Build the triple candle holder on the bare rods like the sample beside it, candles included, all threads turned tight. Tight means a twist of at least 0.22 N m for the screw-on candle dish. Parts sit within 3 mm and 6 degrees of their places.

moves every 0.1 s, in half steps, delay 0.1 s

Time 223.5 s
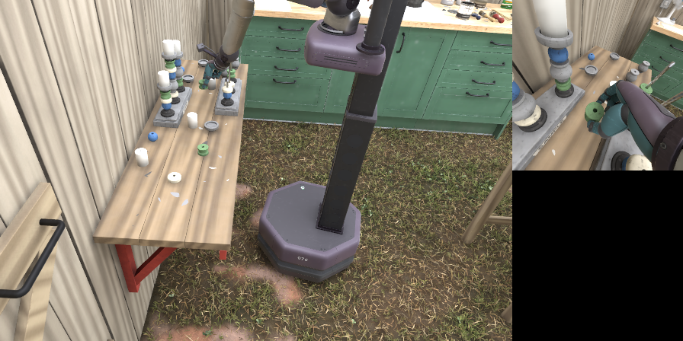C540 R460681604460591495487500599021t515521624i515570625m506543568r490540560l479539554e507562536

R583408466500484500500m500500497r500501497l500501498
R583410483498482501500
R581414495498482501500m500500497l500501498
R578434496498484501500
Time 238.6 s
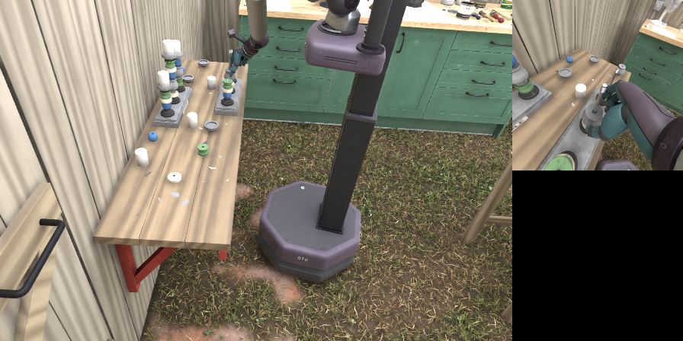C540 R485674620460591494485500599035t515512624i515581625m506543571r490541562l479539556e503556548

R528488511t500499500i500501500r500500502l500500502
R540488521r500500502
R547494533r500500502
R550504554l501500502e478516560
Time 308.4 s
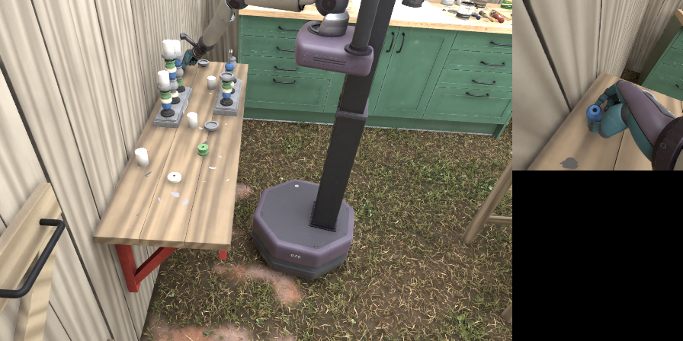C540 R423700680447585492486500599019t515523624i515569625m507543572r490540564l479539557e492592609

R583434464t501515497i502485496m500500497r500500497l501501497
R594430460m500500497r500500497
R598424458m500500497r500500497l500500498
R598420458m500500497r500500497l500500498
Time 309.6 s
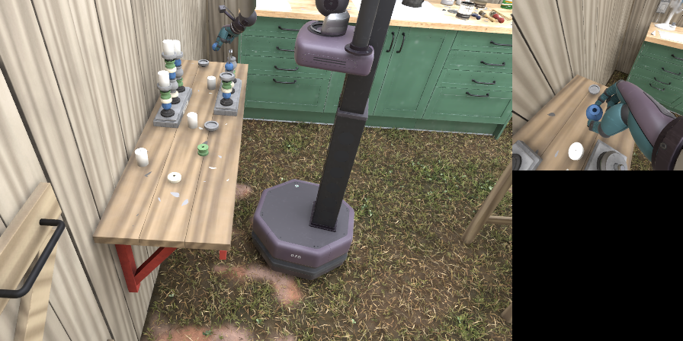C540 R469663660447585493486500599019t515523624i515569625m507545563r490541556l478541551e498545597

R597436457
R594450454
R585472453
R571488456
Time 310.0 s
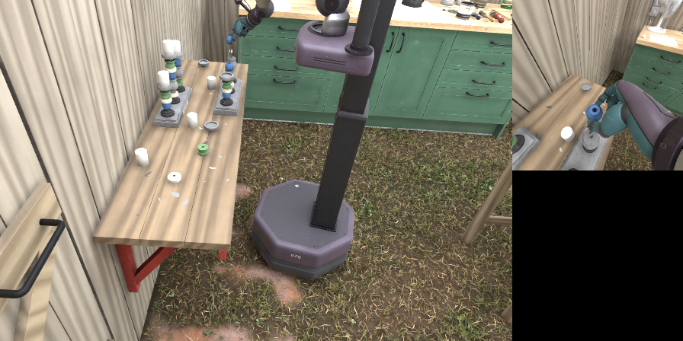C540 R485652653448585493486500599019t515523624i515569625m507545562r490543556l478542551e506532594

R548502464e495504491
R529508474
hold
R506504493
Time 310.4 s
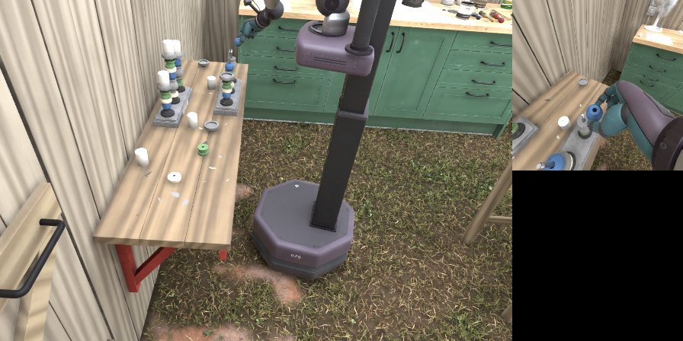C540 R493652647448585492486500599019t515523624i515569625m507545562r490543556l478542551e506531592

hold
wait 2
R487500499
R473502497
R462504495
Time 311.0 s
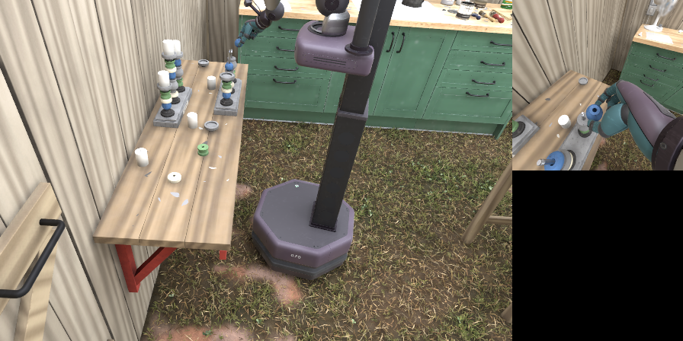C540 R492652646447585492486500599019t515523624i515569625m507545562r490543556l478542551e506531591

R464508495
R474510495
R486512497
R496510500
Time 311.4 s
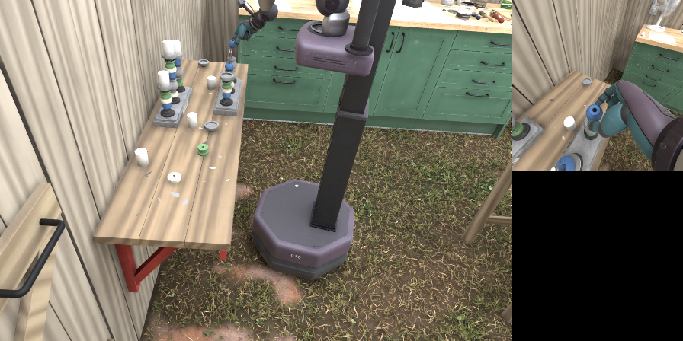C540 R487654646448585492486500599019t515523624i515569625m507545562r490543556l478542551e505532589

R500510500
R503512501
R503516501
R503522501
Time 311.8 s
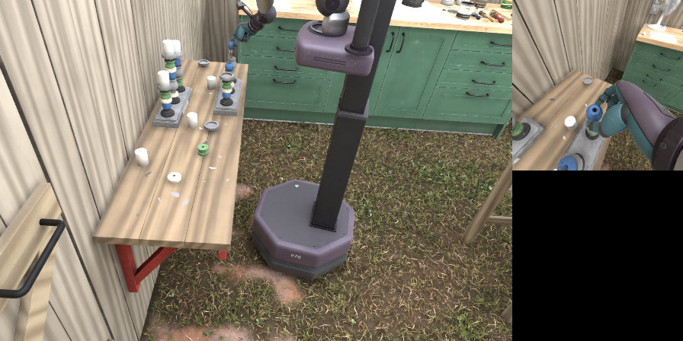C540 R486656645448585492486500599019t515523624i515569625m507545562r490543556l478542551e503535590

R503530501
R503538501
R502538499
R502532499e477540502
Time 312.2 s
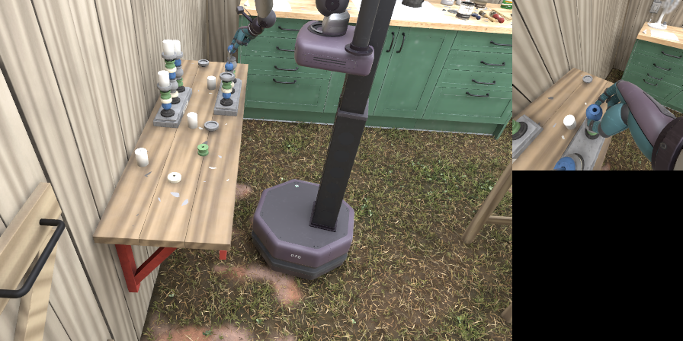C540 R486661646448585492486500599019t516523624i515569625m507545562r490543556l478542551e500539591

R504524499t500511498i501489498
R504516499t500504499i500496499
R503508501t500499500i500501500
R503504501t500496500i500503500
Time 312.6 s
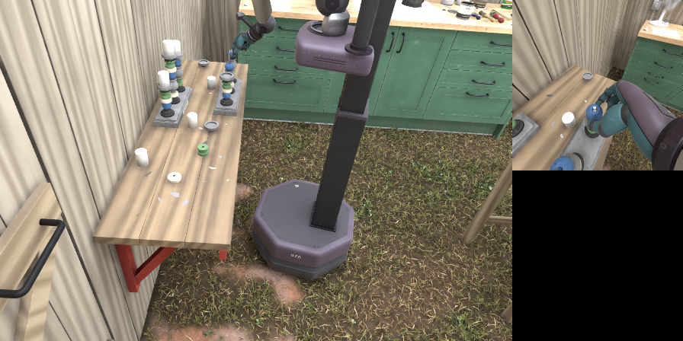C540 R486665645447585492486500599019t516523624i515570625m507545562r490543556l478542551e497545591

Rt500494500i501504500
Rt499490500i500510500m500499505r500498504l500500503
Rt499493500i500508500m500498507l500499503
Rm500499508r500498507l501498506
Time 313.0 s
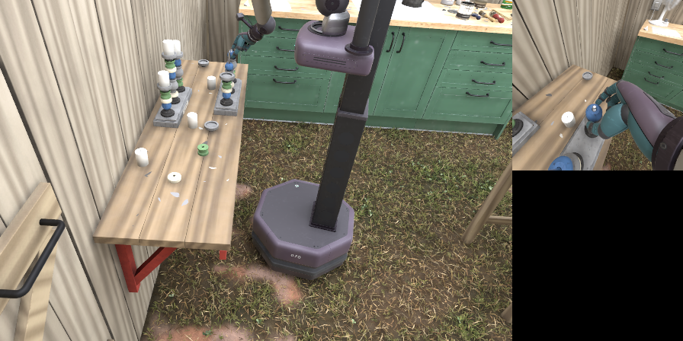C540 R486666646448585492486500599031t515515624i515578625m507545565r490542558l478541552e497545592

R502496499i500501500m500499507r500500504l500499504
R508482499500498500500r500500504l500500503
R513462495500496500500t500495500i500505500r500500502l500500502
R509430484500492500500t500495500i500506500m499500501r500500502
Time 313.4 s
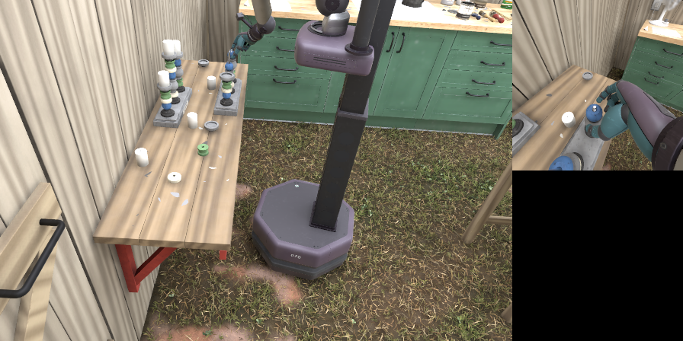C540 R486665645448585492485500599034t515513624i515580625m507543573r490541563l478540557e498543592

R498408467502488499500r500500502
R484402446501482497500l500500501e577394443
R475414430501480497500t500499500r500499501e578404434
R471438413499478498500e565428430
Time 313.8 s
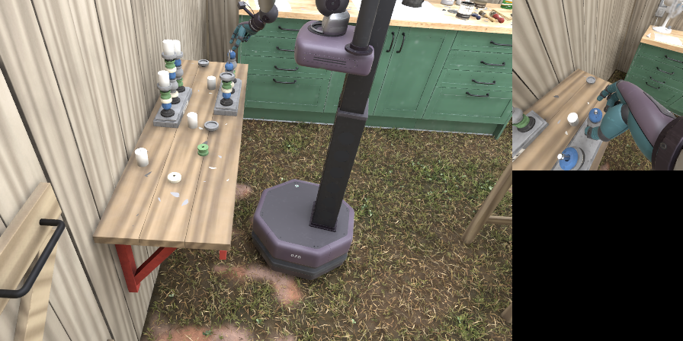C540 R486652641449585489479500598041t515508624i515586625m506543574r490541565l478540559e506530587

R470462398499478498500l501499501e549452426
R470488383501476497500
R469508375501476497500
R472524370501478497500
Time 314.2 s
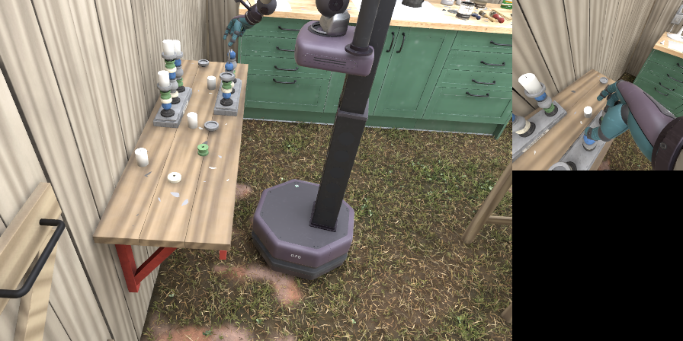C540 R480644621453586482465500594042t515508624i515586625m506543574r490540566l479539560e516520570

R474534369501478497500e494526406
R476540370501478497500e493536402
R474542371501478497500e495540403
R475544373499478498500e500540406
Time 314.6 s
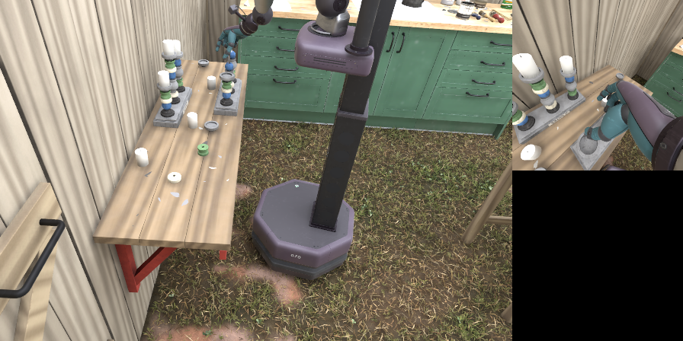C540 R475649601456587478454500589042t515508624i515586625m506543574r490540566l479539560e515524558

R473546373499480498500e506542408
R473546373501478497500
R471546374501478497500
R470546372501478497500
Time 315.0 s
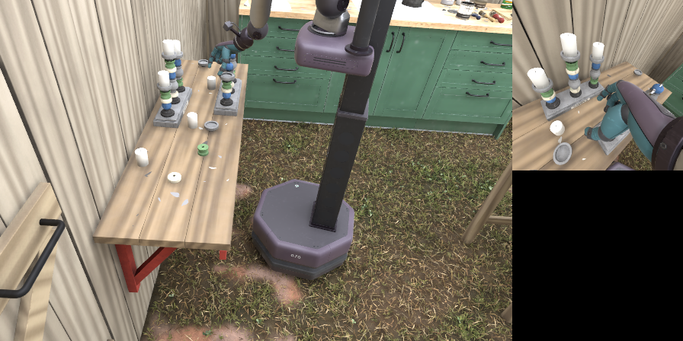C540 R470658575461588473442500581042t515508624i515586625m506543574r490540566l479539560e517533538

R471546374502478499500
R470546372502478499500e526548424
R471546374502478499500e528550427
R471546374501478497500e531550430
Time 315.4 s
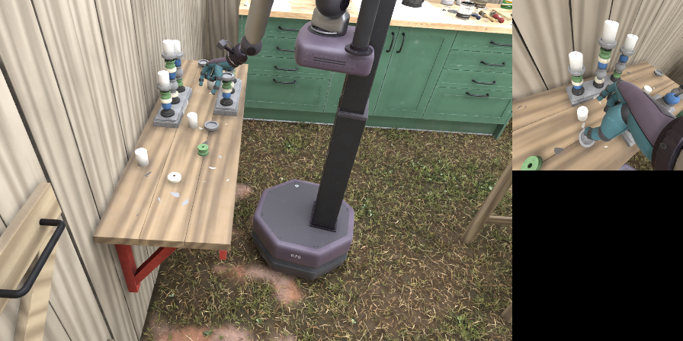C540 R465665556466589469433500574042t515508624i515586625m506543574r490540566l479539560e520539529

R471548374501478497500e529552435
R471548374501476497500e528556440
R471548374502478499500
R472548376502478499500
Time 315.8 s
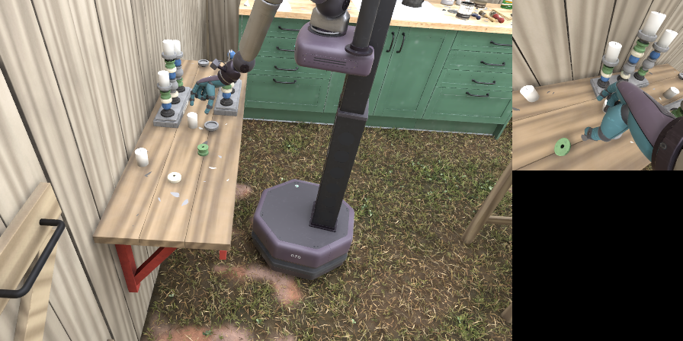C540 R460674534471590466424500565042t515508624i515586625m506543574r490540566l479539560e525548517

R472550376502478499500
R474550375502478499500
R473548373502478499500
R471544374502480499500
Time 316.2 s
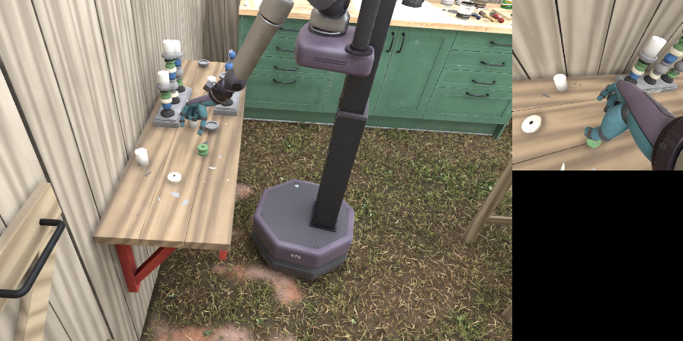C540 R455683512477590464416500554042t515508624i515586625m506543574r490540566l479539560e530559508

R471542374502480499500
R471542380502480499500
R475540390502482499500
R482538419502486499500
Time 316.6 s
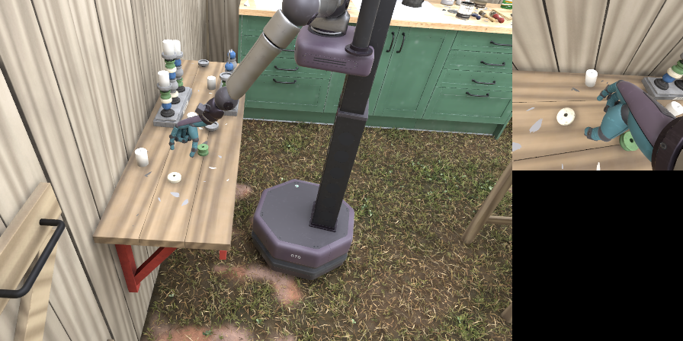C540 R449692487483591462409500542042t515508624i515586625m506543574r490540566l479539560e539578499

R490534446502490499500
R497522475
hold
hold
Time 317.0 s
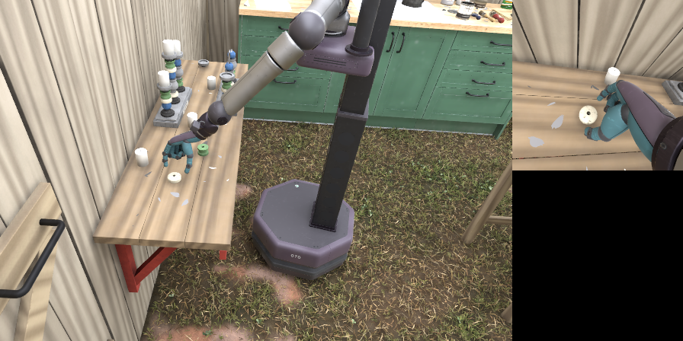C540 R447698478485592463407500537042t515508624i515586625m506543574r490540566l479539560e542588497

hold
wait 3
R500496504
R500496506
hold
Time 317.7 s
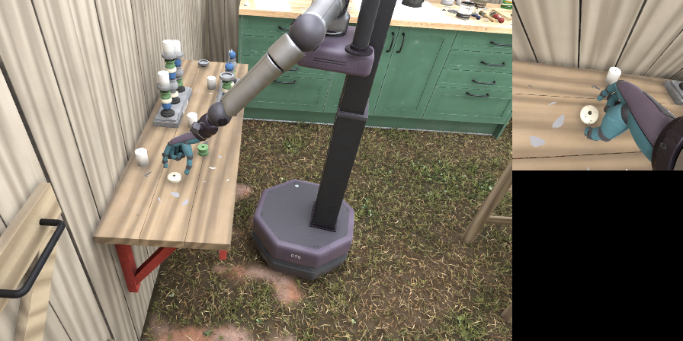C540 R447697478485592463407500537042t515508624i515586625m506543574r490540566l479539560e542587497

hold
hold
R499514498
R496528495t500504500i500495500
R495540491
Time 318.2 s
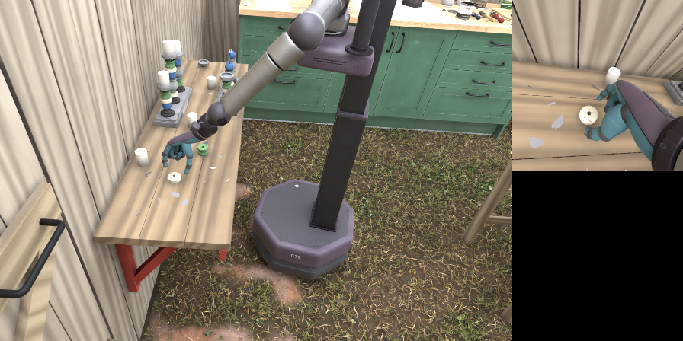C540 R447699478485592463407500537042t515508624i515586625m506543574r490540566l479539560e542590497

R496538491t500504500i500495500
R500526494t500504500i500495500
Ri500495500
Rt500503500i500495500
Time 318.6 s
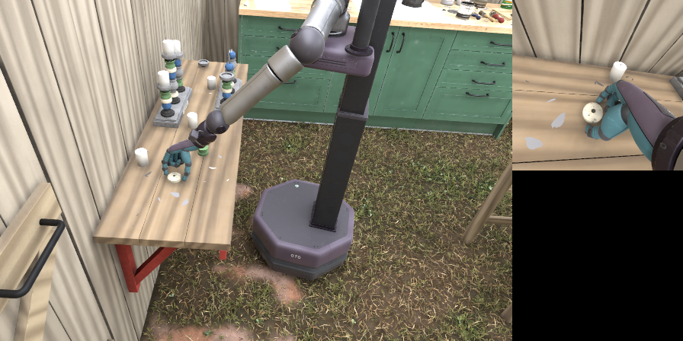C540 R446705476485592463407500537035t515512624i515580625m506543574r490540566l479539560e544597497

Rt500504500i500495500
R501498502t500504500i500495500
Rt500504500i499495500
Rt501500500i500499500
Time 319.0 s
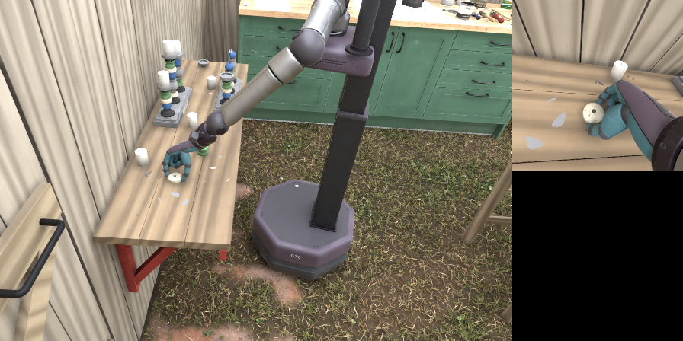C540 R446705476485592463407500537028t515516624i515575625m506543574r490540566l479539560e544598498

R501496504t501506499i501494499r500500499l500500499
R502484512t501511498i502489498m501500497r500500497l500500497
R506470526t500515498i501486497l501500497
R514456554498502501500m500500497r500500497
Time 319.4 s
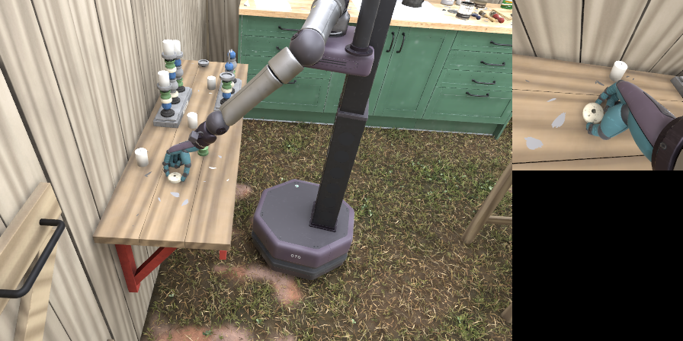C540 R446704477485592463407500537026t515518624i516573625m506543572r490540564l479539558e542594498

R524450581t500515498i501485497m500500497r500500497l501501497e433378528
R532448607500504500500m500500497e423374544
R539450618m500500497r500500497
R541450624500504500500m500500497r500500497l500500498
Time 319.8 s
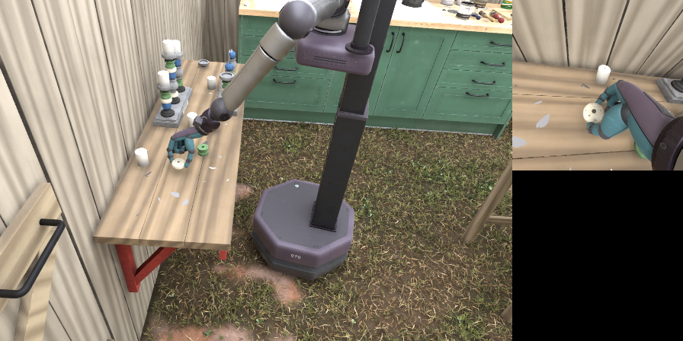C540 R449696491484591463408500539025t515518624i515573625m506543568r490540561l479540555e530573504

R540442622
R540438622499504498500m500500497r500501497l500500498
R540438622499504498500e460418569
R538438622
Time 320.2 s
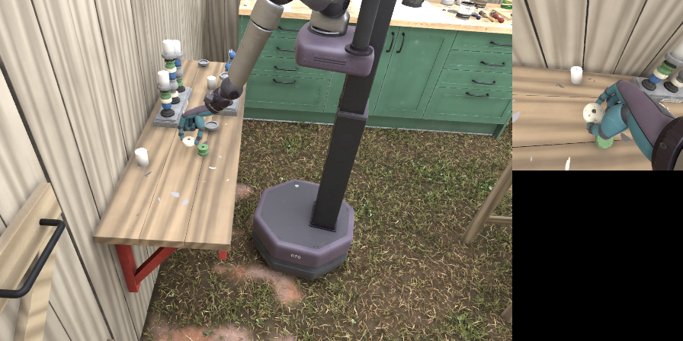C540 R456686512483591463409500541025t515518624i515573625m506543565r491540558l479540553e520556517

R539440624500504500500m500501499r499501499l500501499
R539440624500504500500
R539442624500504500500
R539442624500504500500m500501499r500502499l500501499e478444577
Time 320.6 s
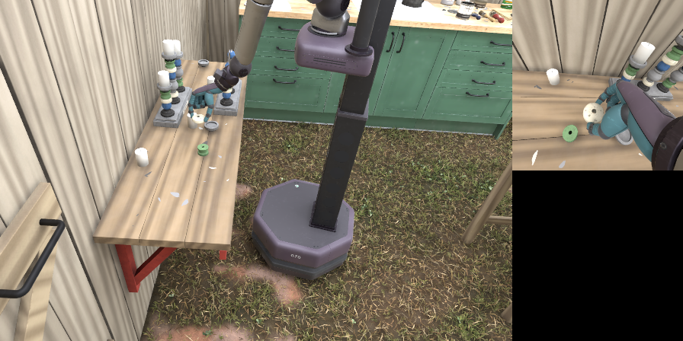C540 R461677531483591463409500542026t515518624i515573625m506544564r490541557l479541552e516547526

R540444626500504500500e481448578
R540444626500506500500e485450583
R540446626e487450590
R538446627500504500500e491450595
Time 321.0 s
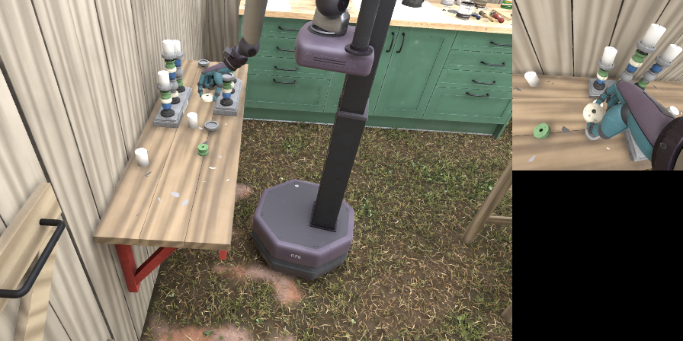C540 R469666555481591464411500545026t515518624i515573625m506545563r490543556l478542551e511535544

R540444626500504500500e498450597
R539442624500504500500e508448600
R539440624500504500500e520446602
R539440624500504500500e530446600
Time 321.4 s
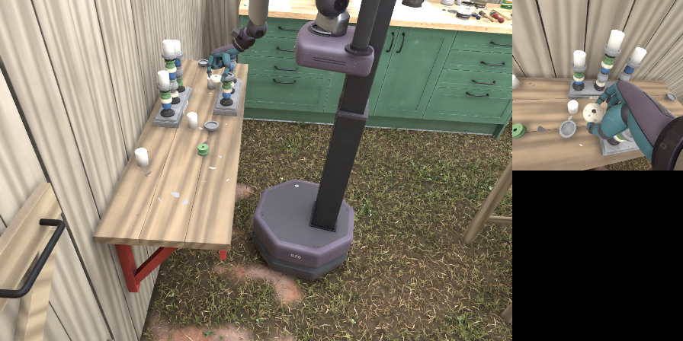C540 R475657576481591464412500547026t515518624i515573625m506545563r490543556l478542551e512526561

R539438624500504500500e540446598
R539440624500504500500e545450594
R540446626500504500500e547456589
R540456628500504500500e536472583
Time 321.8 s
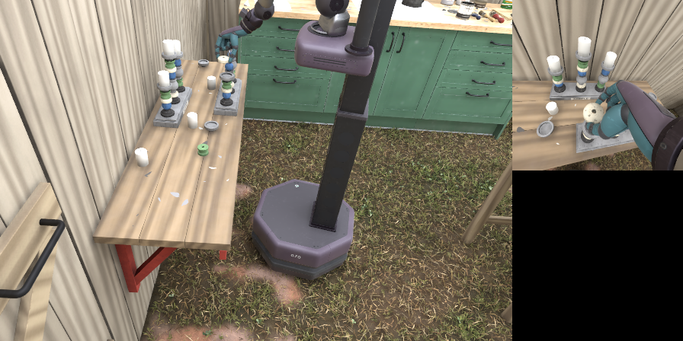C540 R480648595480591465413500549026t515518624i515573625m506545563r490543556l478542551e517519574

R538468629500504500500e523486577
R534484618499504498500
R530500600499504498500
R519510568
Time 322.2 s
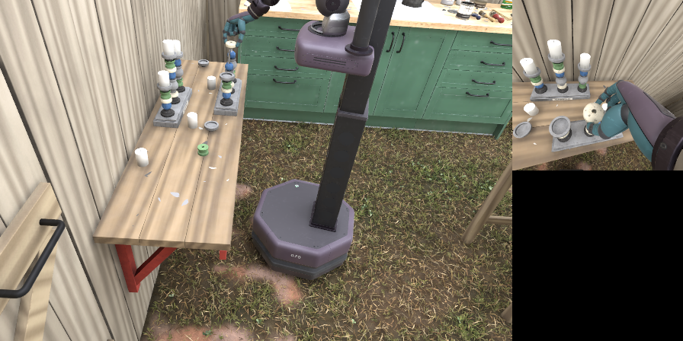C540 R487641619479591465414500552026t515518624i515573625m506545563r490543556l478542551e521516591

R511512541
R505508518
hold
hold
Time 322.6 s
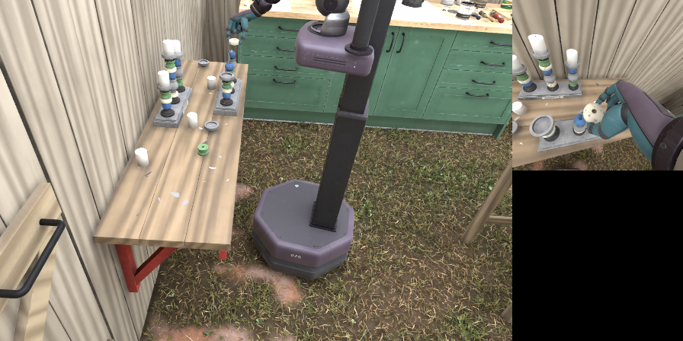C540 R488643626479591465415501552026t515518624i515573625m506545563r490543556l478542551e519519595

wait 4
R503500497
hold
hold
R502500499
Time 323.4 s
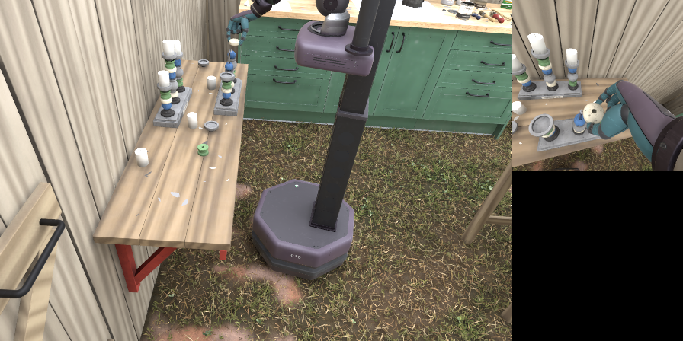C540 R488644626479591465415500552026t515518624i515573625m506545563r490543556l478542551e519519594

hold
hold
R492500490
R484500480
R479502472
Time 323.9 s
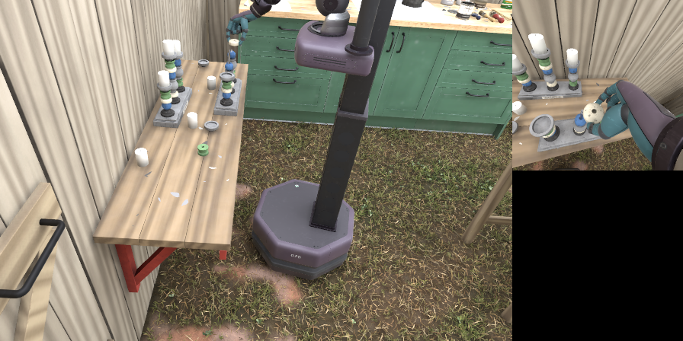C540 R488644625479591465415500552026t515518624i515573625m506545563r490543556l478542551e519519594

R479506472
R485510478
R491512486
R499510496
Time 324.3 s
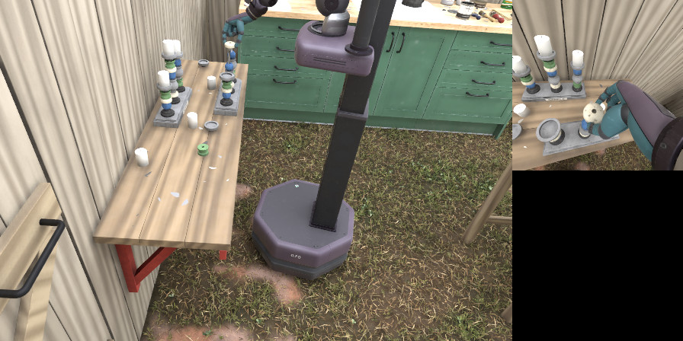C540 R484645621479591465415501552026t515518624i515573625m506545563r490543556l478542551e518519591

R500508500
R503510501
R502516499
R503528501
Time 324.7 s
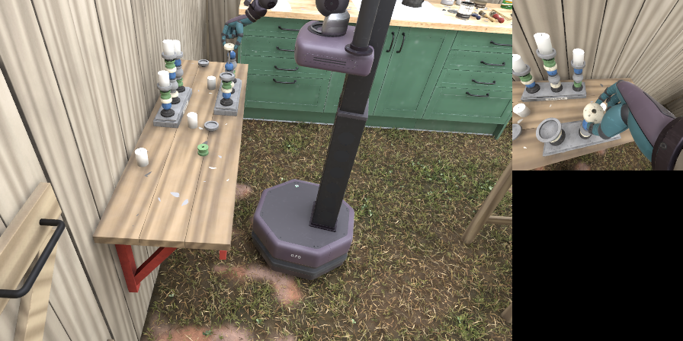C540 R484647620479591465415500552026t515518624i515573625m506545563r490543556l478542551e516521592

R503538501e459542509
R503552501e449556513
R502562499
R502558499
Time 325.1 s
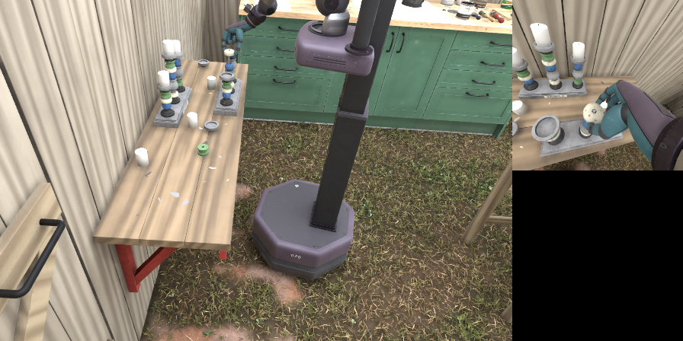C540 R484654621479591465415501552026t515518624i515573625m506545563r490543556l478542551e510527593

R503544501t500511498i502489498
R503526501t500504500i501496500
Rt500499500i500501500
Rt500497500i499503500
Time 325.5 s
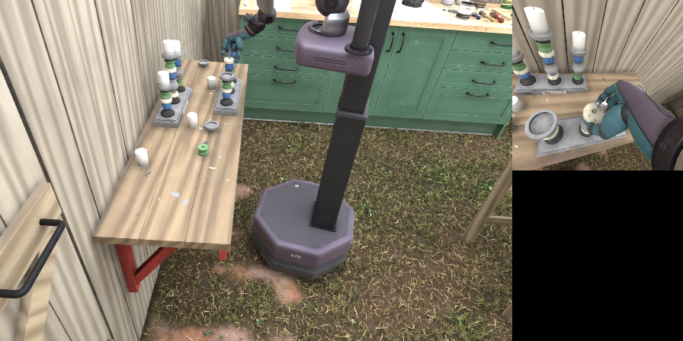C540 R484662621479591465415500552028t514517625i515574626m506545563r490543556l478542551e504536596

Rt500495500i499505500
R502500499t501490500i500512500m500499505r500498504l500499504
Rt501493500i500509500m500499506r500499504l500499503
Rm500500507r500498507l501498506
